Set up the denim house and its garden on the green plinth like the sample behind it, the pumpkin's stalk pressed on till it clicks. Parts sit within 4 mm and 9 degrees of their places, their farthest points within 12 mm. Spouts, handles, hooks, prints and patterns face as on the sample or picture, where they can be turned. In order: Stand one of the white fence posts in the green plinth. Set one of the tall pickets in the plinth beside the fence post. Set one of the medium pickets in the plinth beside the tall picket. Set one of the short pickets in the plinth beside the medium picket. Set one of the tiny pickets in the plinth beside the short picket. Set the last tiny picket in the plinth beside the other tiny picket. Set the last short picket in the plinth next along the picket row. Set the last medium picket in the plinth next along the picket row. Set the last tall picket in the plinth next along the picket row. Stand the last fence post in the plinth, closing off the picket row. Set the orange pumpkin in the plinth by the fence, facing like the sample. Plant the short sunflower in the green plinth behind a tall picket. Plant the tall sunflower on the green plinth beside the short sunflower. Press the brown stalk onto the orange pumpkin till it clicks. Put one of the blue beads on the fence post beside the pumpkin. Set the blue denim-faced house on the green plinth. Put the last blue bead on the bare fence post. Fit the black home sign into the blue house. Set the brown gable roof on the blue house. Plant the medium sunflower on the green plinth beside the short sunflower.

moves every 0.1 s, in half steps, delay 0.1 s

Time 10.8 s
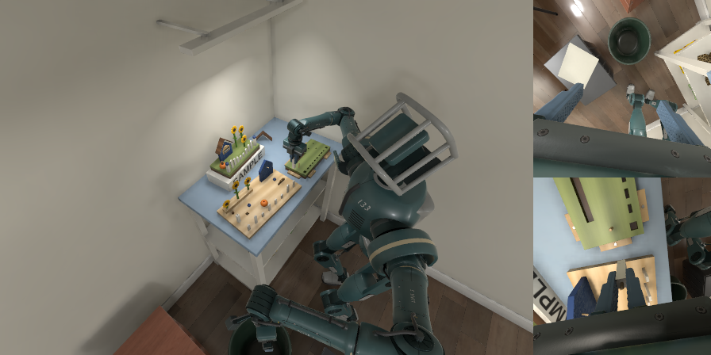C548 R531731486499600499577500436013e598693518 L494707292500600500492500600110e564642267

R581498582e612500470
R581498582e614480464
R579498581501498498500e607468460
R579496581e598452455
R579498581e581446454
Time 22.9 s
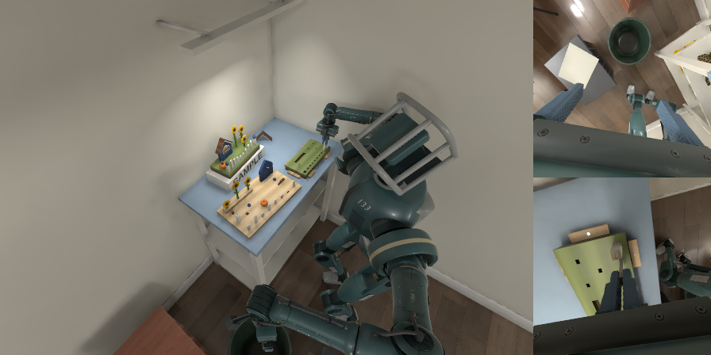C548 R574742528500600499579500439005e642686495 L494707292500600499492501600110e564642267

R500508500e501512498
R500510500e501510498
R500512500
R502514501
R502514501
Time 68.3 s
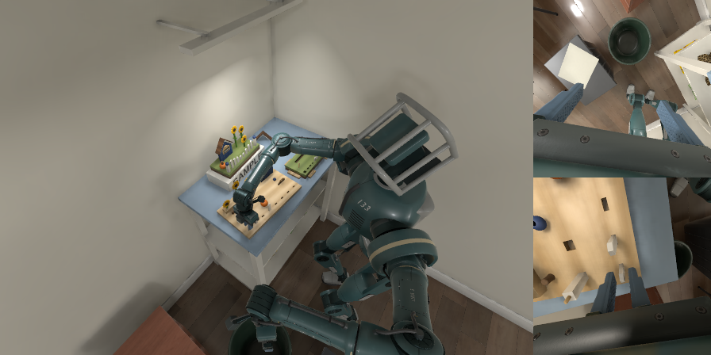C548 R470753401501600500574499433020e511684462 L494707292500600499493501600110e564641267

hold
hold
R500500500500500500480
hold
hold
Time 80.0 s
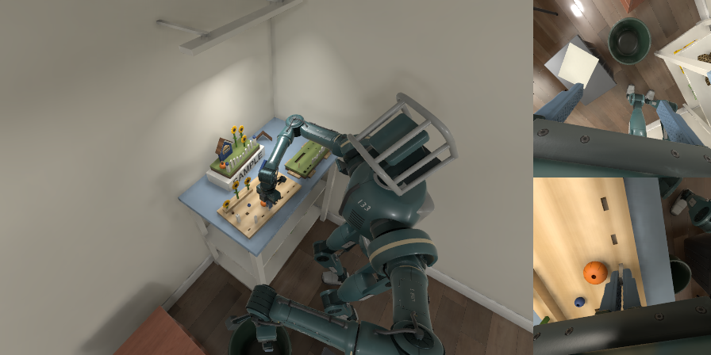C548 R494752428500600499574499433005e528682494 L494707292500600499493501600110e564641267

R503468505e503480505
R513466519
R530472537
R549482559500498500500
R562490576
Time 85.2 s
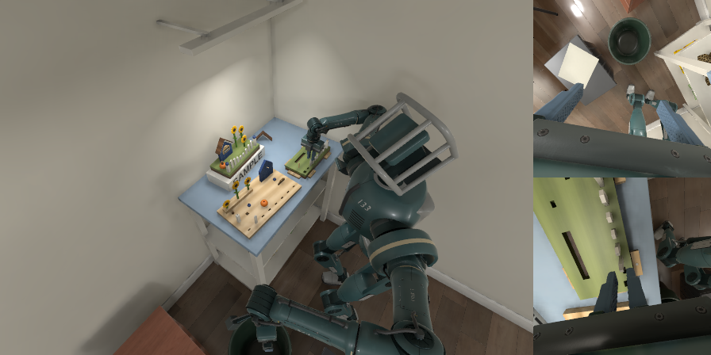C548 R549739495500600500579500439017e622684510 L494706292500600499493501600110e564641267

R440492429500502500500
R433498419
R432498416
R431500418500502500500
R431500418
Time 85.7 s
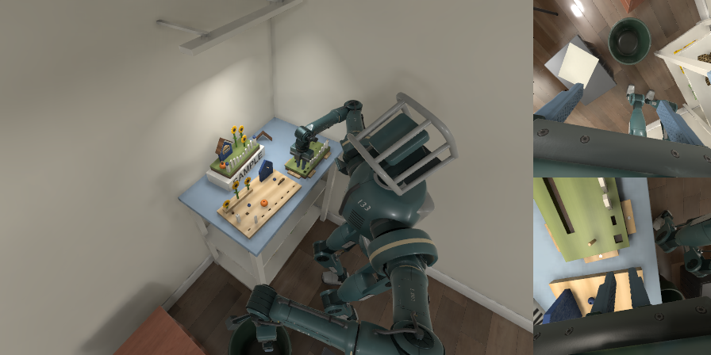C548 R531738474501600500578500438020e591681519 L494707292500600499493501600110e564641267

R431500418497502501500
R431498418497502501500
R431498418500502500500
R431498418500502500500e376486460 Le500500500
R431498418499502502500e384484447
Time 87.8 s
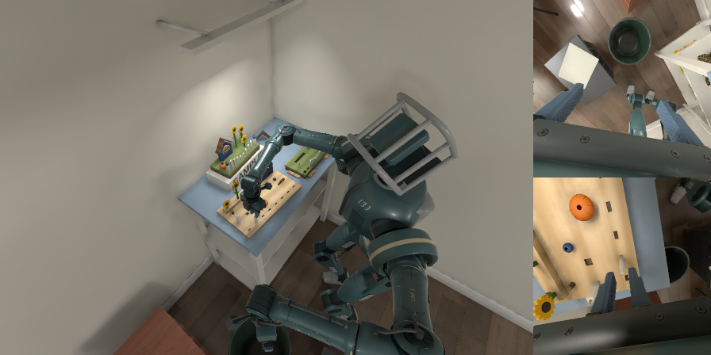C548 R478741410500600500575500434020e515678475 L494707292500600499493501600110e564641267

R499524502
R500532500499500497500
R500530500
R500526500500500500500
R500518500
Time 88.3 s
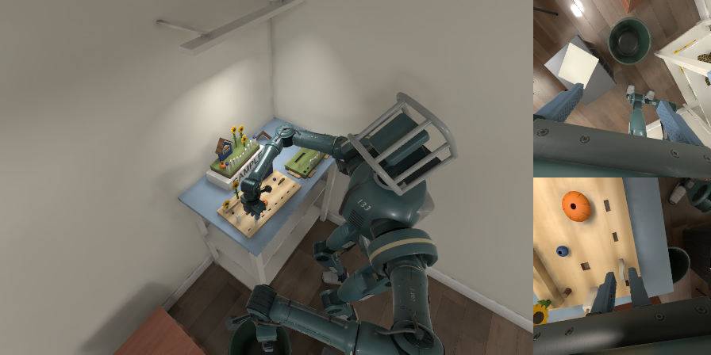C548 R478748410501600500574499433020e515681474 L494707292500600500493501600110e564641267

hold
R500502500
R500500500500500500480
hold
hold
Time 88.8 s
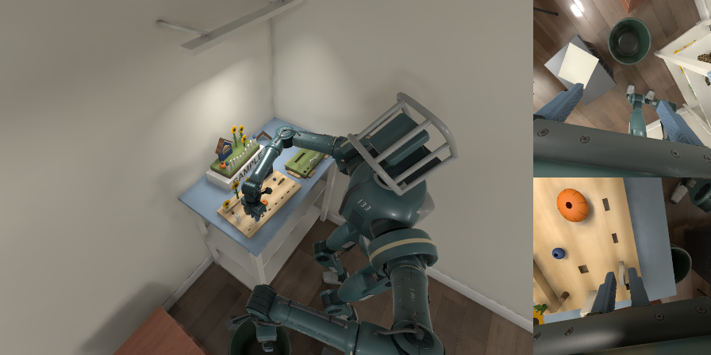C548 R478749410501600500574499433011e515682474 L494707292500600499493501600110e564641267

hold
R500498500
R500484500
R501470503
R511466512
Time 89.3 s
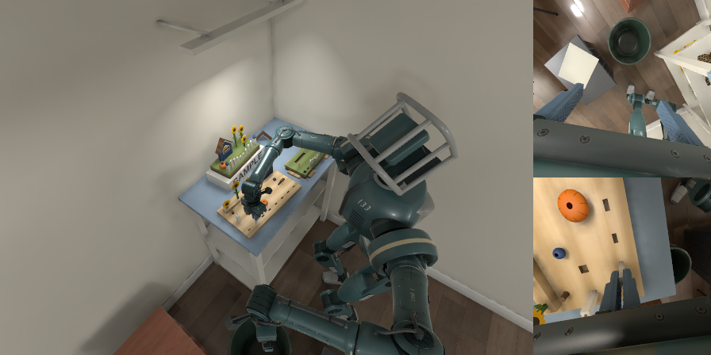C548 R478747410501600500574499433005e515680475 L494707292500600499493501600110e564641267

R523470526
R541480550
R556488568500498500500
R566494579
R567496580501498498500
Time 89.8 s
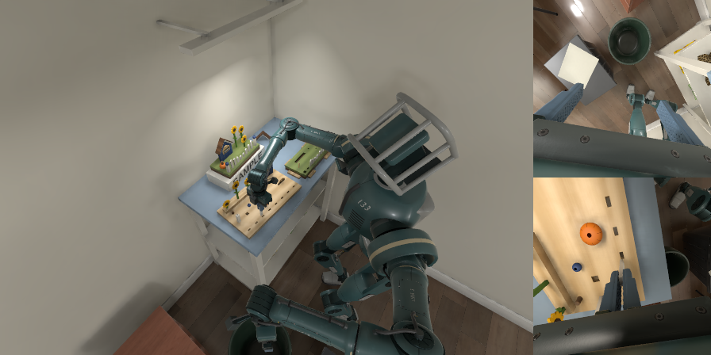C548 R488741422500600500575500434005e525678490 L494707292500600500493500600110e564641267

R566496579501498498500
R567496580501496498500
R567498581
R566498579
R566496579500498500500
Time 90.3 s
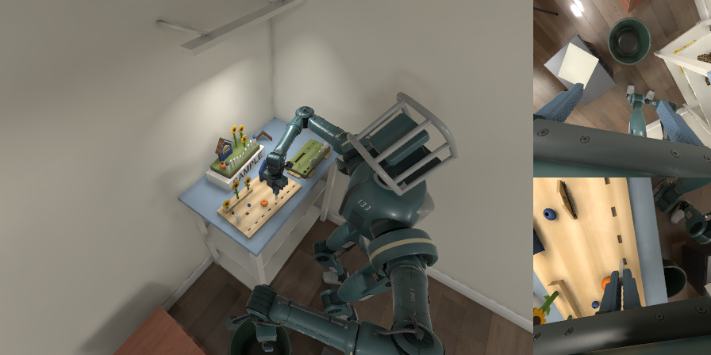C548 R506740443500600499576499435005e547679509 L494707292500600500493500600110e564641267

R567496580
R567496580500498500500
R566498579501498498500
R566498579501498498500
R567496580e632512505
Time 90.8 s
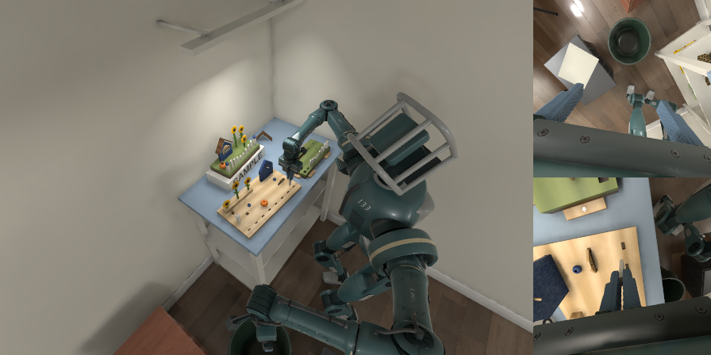C548 R524739465500600499578499437005e580680519 L494707292500600500493500600110e564641267

R566496579502498501500e631518495
R564496576
R560498571501498498500
R553500565501498498500
R542504553
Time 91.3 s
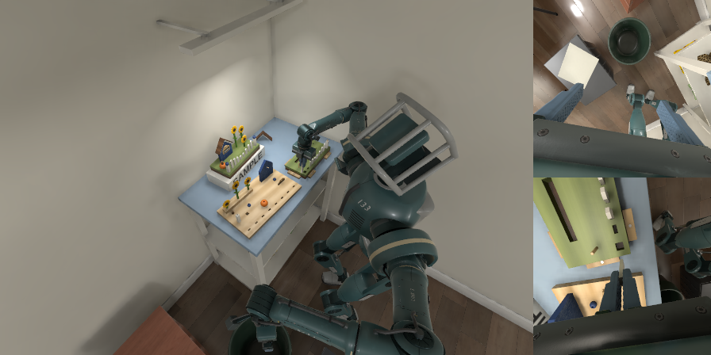C548 R541738485500600499579499438005e612683515 L494707292500600500493500600110e564641267

R533508542e555506477
R521514525
R510516514
hold
R499504502
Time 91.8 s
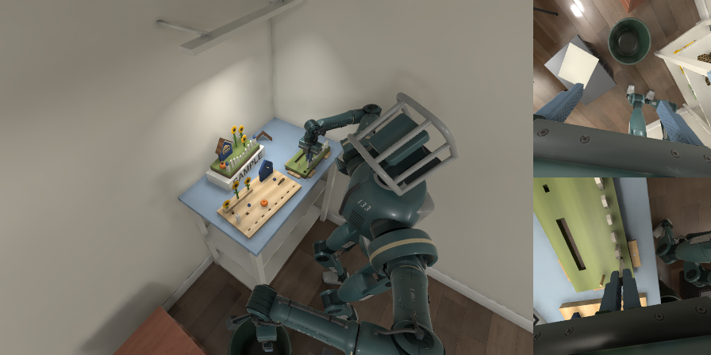C548 R547741493501600500579499439005e620683511 L494707292500600500493501600110e564641267

hold
R500500500
hold
R501504498
R499508497
R498508499500498500500
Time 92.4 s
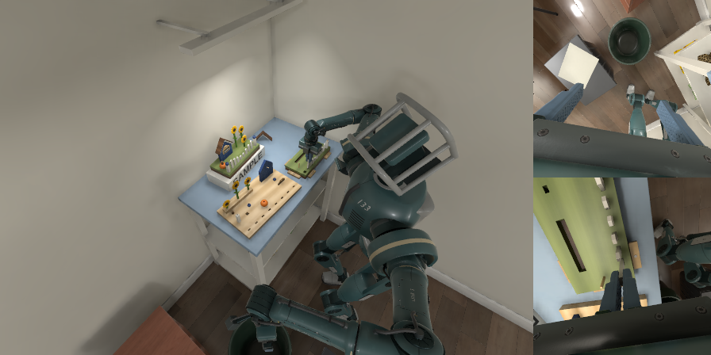C548 R547742493500600500579499439005e620683511 L494707292500600499493501600110e564641267

R500508500
R500510500
R500510500
R500510500
R500512500
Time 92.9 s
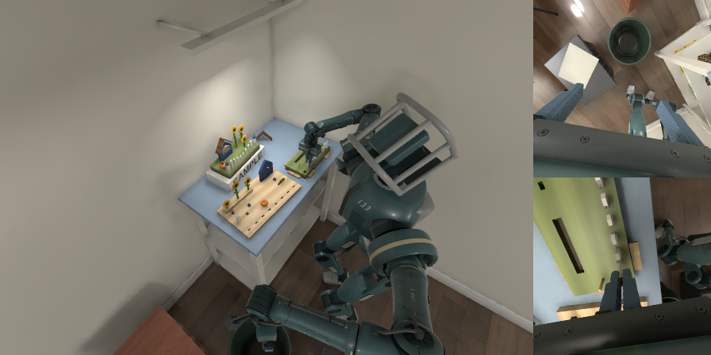C548 R547744493500600500579500439005e620683512 L494707292500600500493501600110e564641267

R500514500
R500514500
R500512500
R500512500
hold
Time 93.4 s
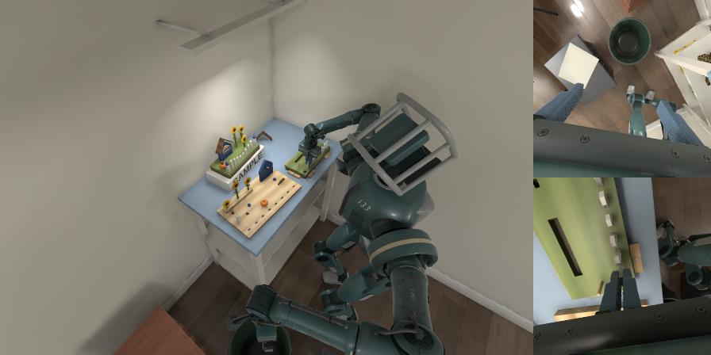C548 R547746493500600500579500439005e619682512 L494707292500600500493501600110e564641267

hold
R500508500
hold
R499500502
hold
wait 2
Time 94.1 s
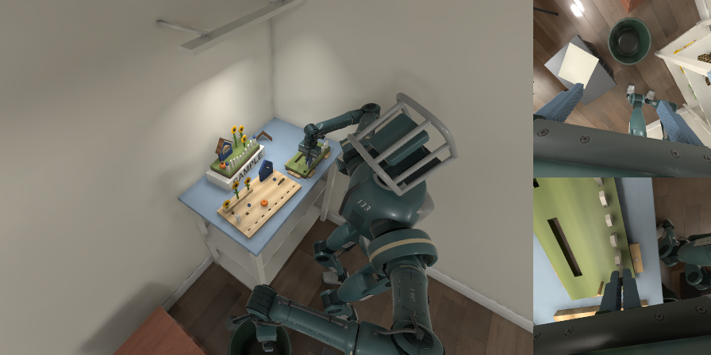C548 R547746493501600499580499439005e619683512 L494707292500600500493501600110e564641267

R500500500502500501510
hold
hold
hold
hold
R500496500
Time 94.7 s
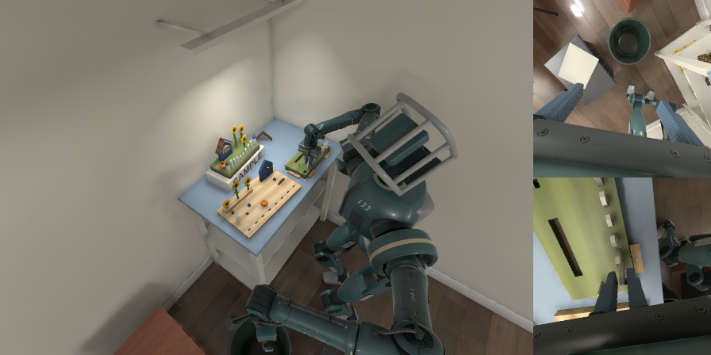C548 R547746493500600500579500439015e619682512 L494707292500600499493501600110e564641267

R500490500
R500474500
R501458498
R489458488
R474466477498502499513
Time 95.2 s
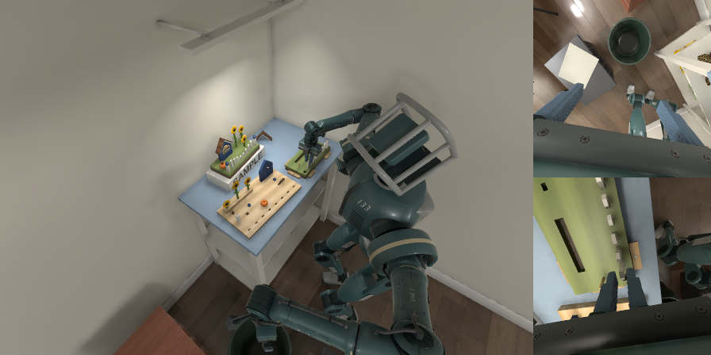C548 R547740493500600500579500439015e619682512 L494707292500600499493501600110e564641267

R450480457
R429492438500502500500e391502535
R418498428
R416500428500502500500
R419502425
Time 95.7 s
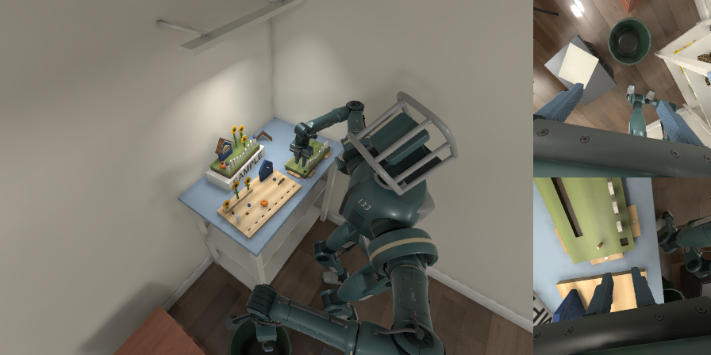C548 R530736478500600500579500438028e589681520 L494707292500600499493501600110e564641267

R417500424499502502500
R416500426499502502500
R416500426499502502500
R416500426499502502500
R415500423500502500500
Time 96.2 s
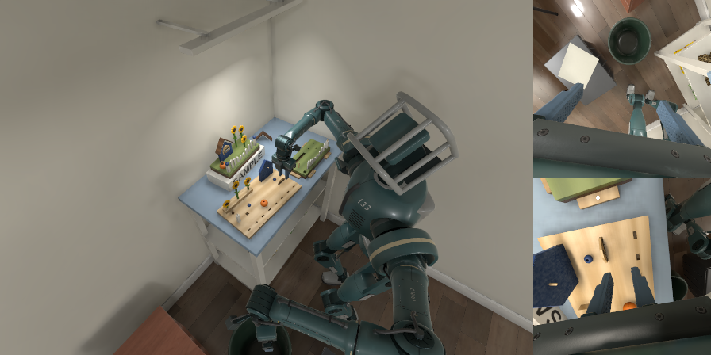C548 R508736458500600500577500437028e554678513 L494707292500600499493501600110e564641267

R417500424500502500500
R416500426
R416498426499502502500
R416498426
R416500426499502502500e427494419
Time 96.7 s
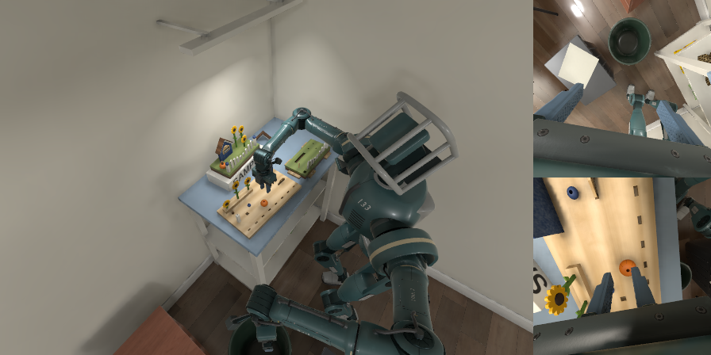C548 R485736438501600500576499435028e529677495 L494707292500600499493501600110e564641267

R416502428
R419500431499502502500
R424498435
R434502444
R445508454
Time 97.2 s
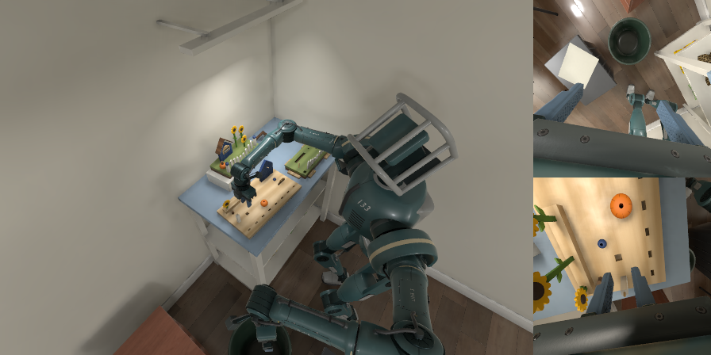C548 R464737418501600500575499434028e514677472 L494707292500600499493501600110e564641267

R461514469
R478518485
R489514495
hold
hold
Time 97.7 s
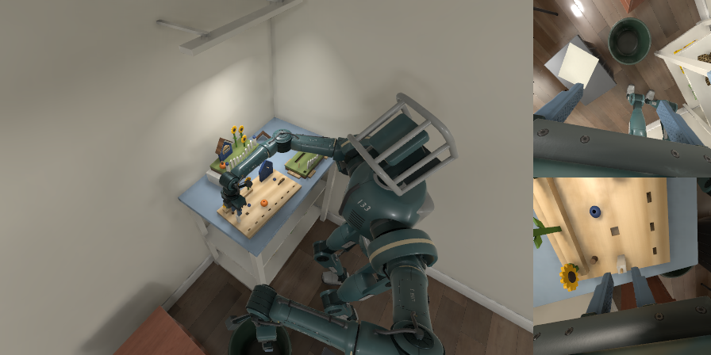C548 R457740412500600500575500434028e511679464 L494707292500600499493501600110e564641267

R499500502500502500500
hold
R500502500
R500512500
R500526500
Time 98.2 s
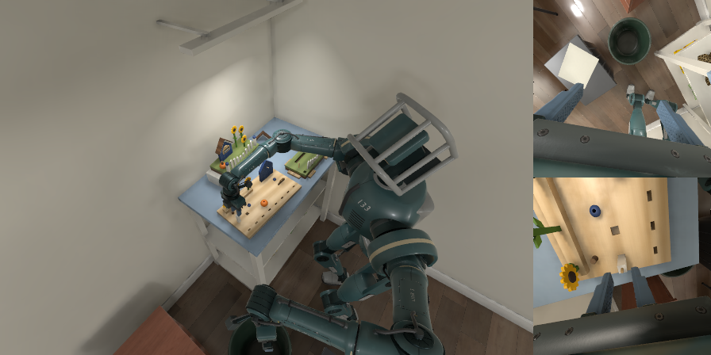C548 R456741412500600500574500433028e511680464 L494707292500600499493501600110e564641267

R499538502
R500540500
R500532500
R500524500
R500512500
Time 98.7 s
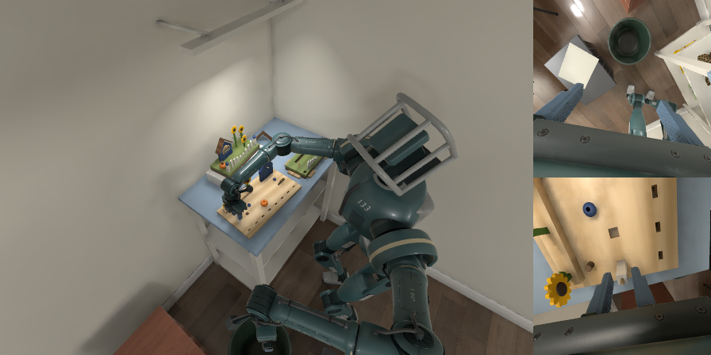C548 R456749413500600500574500433028e511684464 L494707292500600500493501600110e564641267

hold
R500500500500500500472
hold
hold
hold
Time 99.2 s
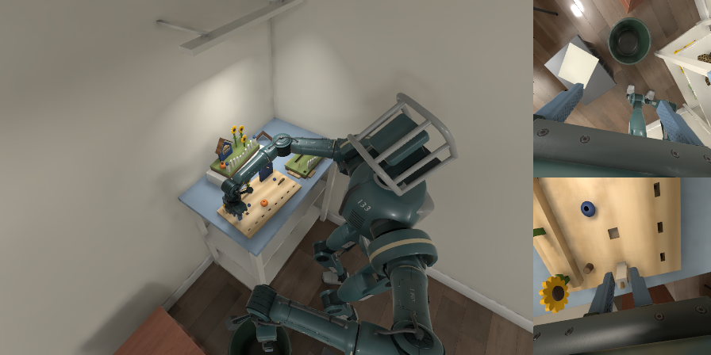C548 R457751413500600500574500433015e511684464 L494707292500600499493501600110e564641267

hold
hold
hold
R500488500
R500472500
R506450506
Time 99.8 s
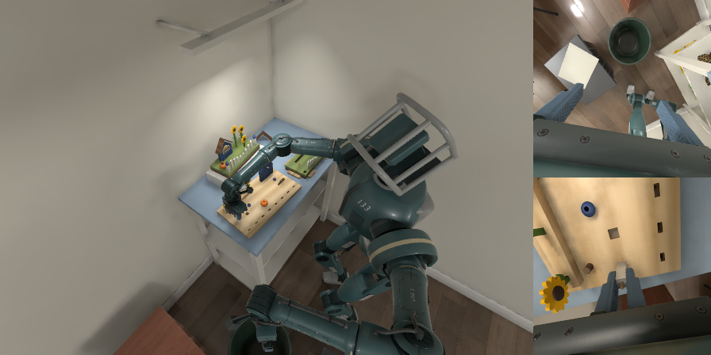C548 R456749413500600500574500433013e511683464 L494707292500600499493501600110e564641267

R515432513
R533432527
R552444543
R569466561501498498500
R579484570
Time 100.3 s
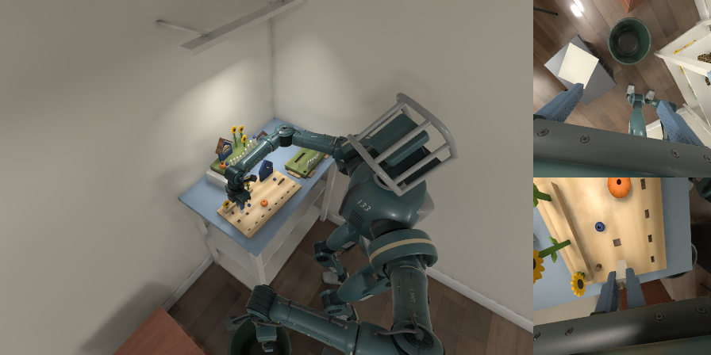C548 R465733420500600500574500433013e517676478 L494707292500600500493500600110e564641267

R584498572501498498500e559496592
R586506573e567498588
R586510573499498497500e574500584
R586512575499496497500
R586510575
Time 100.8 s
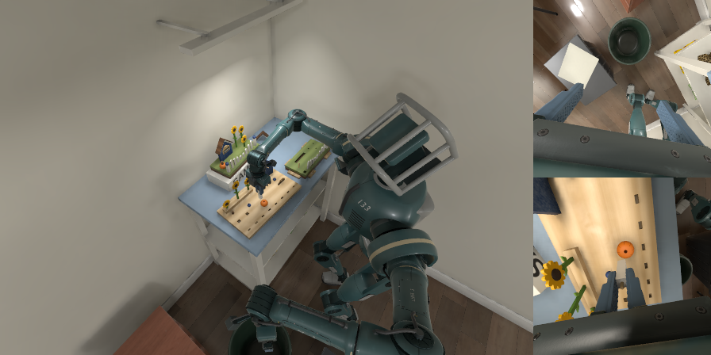C548 R488733439500600499576499435013e536676502 L494707292500600500493500600110e564641267

R586512573503498499500
R586510573
R584510574500498500500
R584510574500496500500
R584510572
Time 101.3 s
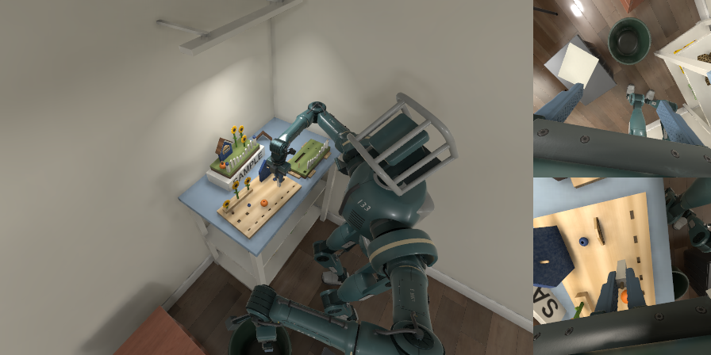C548 R510736459499600500577500437013e564679517 L494707292500600500493500600110e564641267

R584508572501498498500
R584508572
R579508569500498500500
R573508562e624512486
R561512552501498498500e600510483
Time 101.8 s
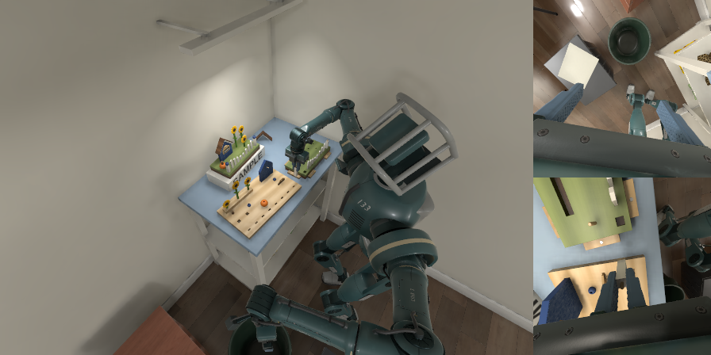C548 R533738478499600499579500438013e600681518 L494707292500600500493500600110e564641267

R548516542e579508481
R531518528
R516518515
R508514507
hold
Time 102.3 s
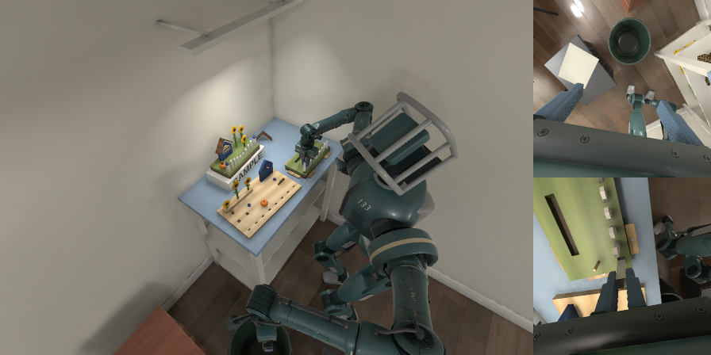C548 R542742487500600500579499439013e612682515 L494707292500600499493501600110e564641267

hold
hold
R498500499
R498504499
R498508499
R498508499
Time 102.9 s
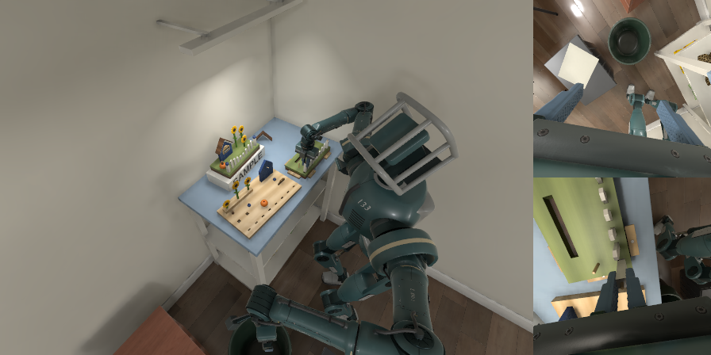C548 R542743487500600500579499439013e612682515 L494707292500600499493501600110e564641267

R498508499
R500510500
R500510500
R500512500
R500512500
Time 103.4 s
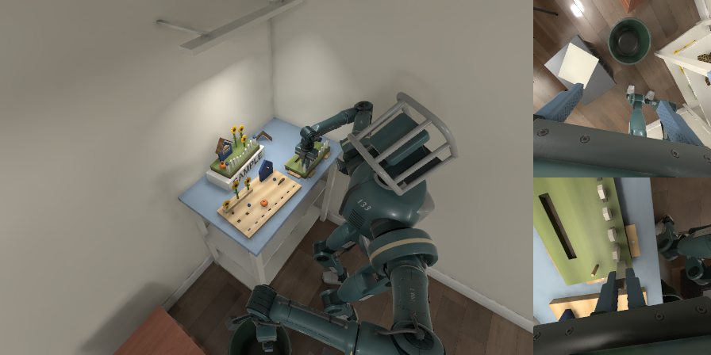C548 R542745487500600500579500439013e611681515 L494707292500600500493501600110e564641267

R500514500
R500514500
R500514500
R500512500
hold
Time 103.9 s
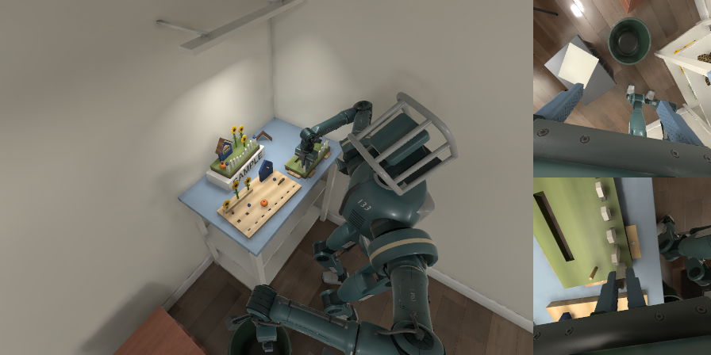C548 R542748487500600500579500439013e611681515 L494707292500600500493500600110e564641267

R500508500
hold
hold
R500504500
R500500500500500500510
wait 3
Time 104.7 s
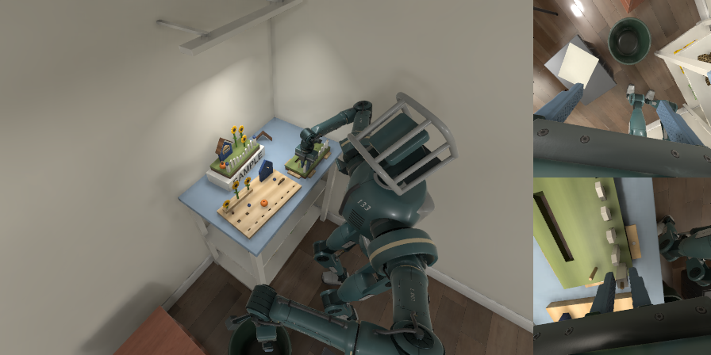C548 R542748487500600500579500439023e611681515 L494707292500600500493501600110e564641267

R500498500
R500488500
R500476500
R500462500
R499452497e504512499
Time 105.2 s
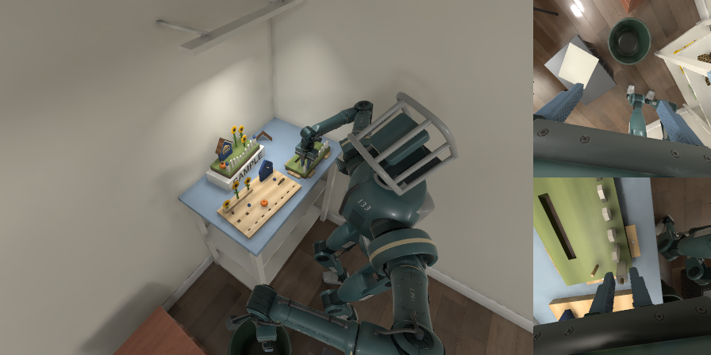C548 R542743487500600500579500439023e612681515 L494707292500600499493501600110e564641267

R491458489e486512504
R475472478500502500529
R454492459500504500500
R436506442500506500500
R428512434500506500500
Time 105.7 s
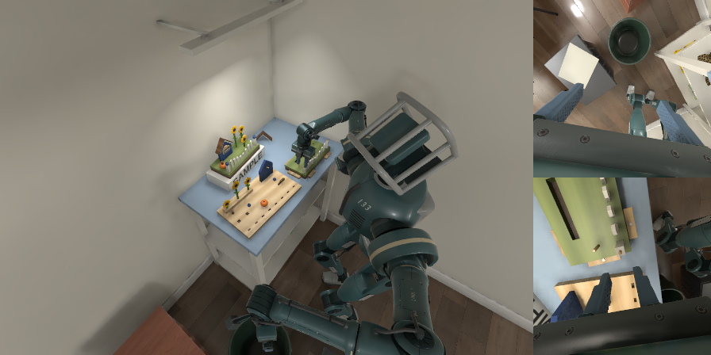C548 R533737478500600500577500437042e596681519 L494707292500600499493501600110e564641267

R425514431500508500500
R423516430500508500500
R423516430500506500500
R423514430497506501500
R425514431497508501500
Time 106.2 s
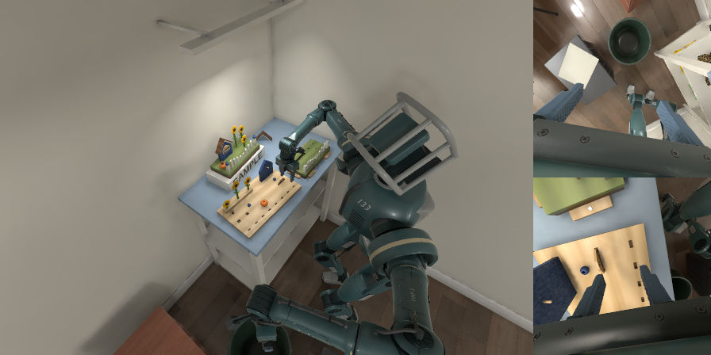C548 R513741459500600500573500432052e562679516 L494707292500600499493501600110e564641267

R425514431499508502500
R425514433500506500500
R430514436500506500500
R437514441499506502500e426498448
R448516452499504502500
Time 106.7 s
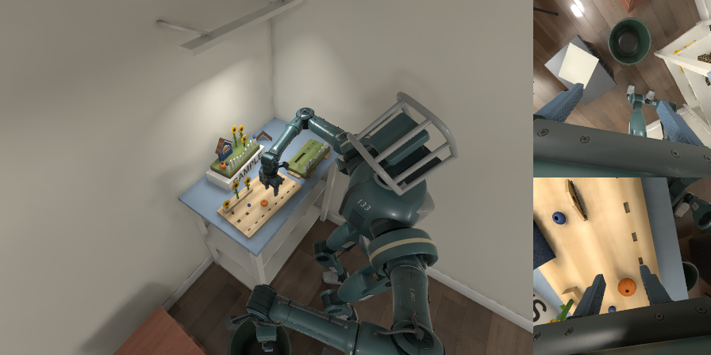C548 R493745441501600500568499427052e537680502 L494707292500600499493501600110e564641267

R459516464499504502500
R474520477
R485520487
R495512496
hold
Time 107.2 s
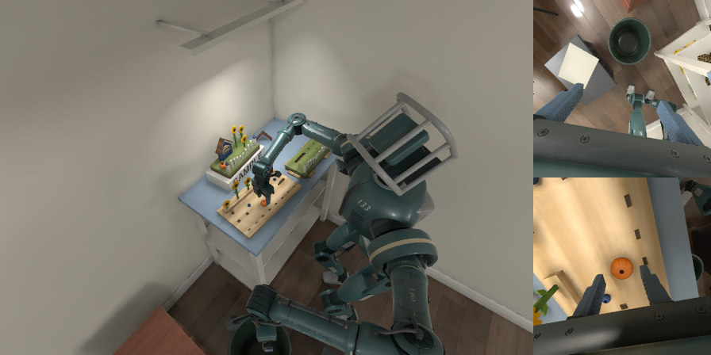C548 R487750436500600500567500426052e530682496 L494707292500600499493501600110e564641267

R500500500
hold
R500502500
R500512500500498500500
R502522501501496498500
R500528500
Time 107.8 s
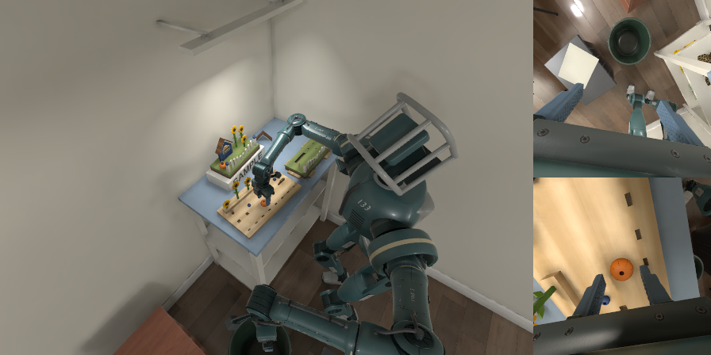C548 R487752436500600500568500427052e530683496 L494707292500600499493501600110e564641267

R499530502
R499524502
R500516500
hold
R500502500
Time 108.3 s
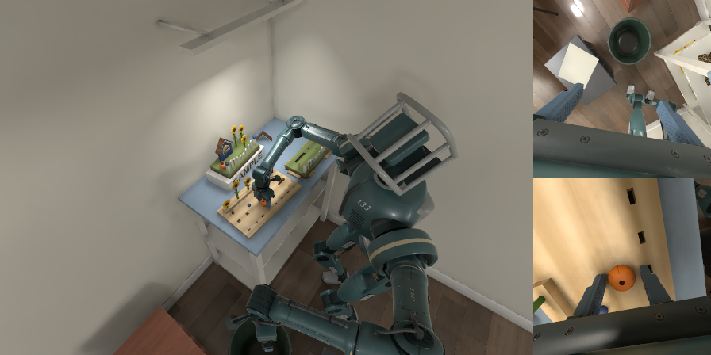C548 R487758436501600500568499427052e529685495 L494707292500600499493501600110e564641267

R500500500500500500460
R500500500500500500460
R500500500500500500460
R500500500500500500460
hold
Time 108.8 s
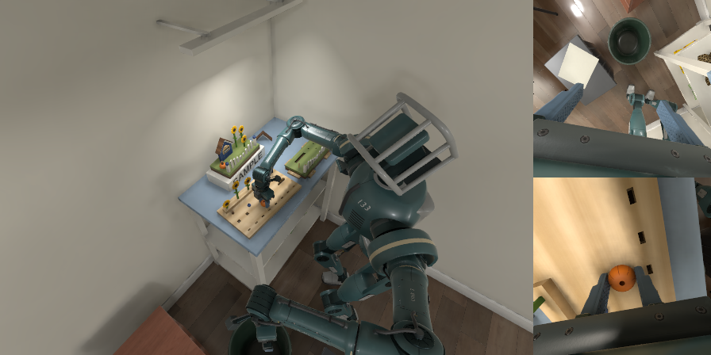C548 R487758436501600500568499427037e529685495 L494707292500600499493501600110e564641267

hold
R500498500
R503486503
R506470508500502500500
R518460522500506500500
R534458540500512500500
R549466559500520500500
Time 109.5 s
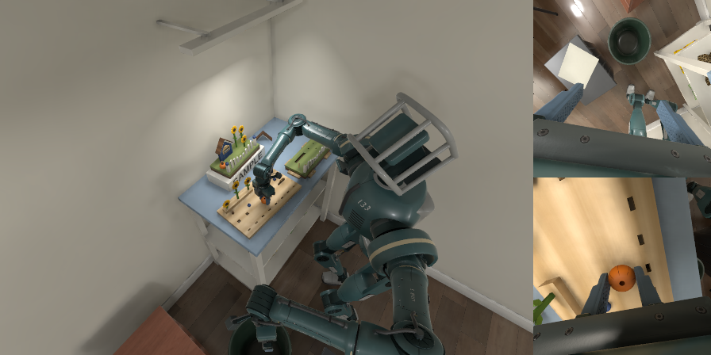C548 R490751439501600500566500425037e535682501 L494707292500600500493500600110e564641267

R557476572500524500500
R564486578500526500500
R564488578501526498500
R564490578501526498500
R564490576501526498500
